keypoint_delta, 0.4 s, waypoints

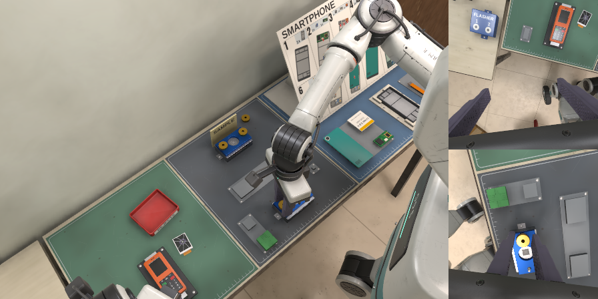R 88 893 440, 0 100 0, -34 0 94, 32. L -151 708 89, 0 100 0, 48 0 88, 128. Base. Camera 1743, -5 83 56, 100 6 0

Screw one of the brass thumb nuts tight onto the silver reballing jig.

R500500500531499531469499470 L500500500 B500500500
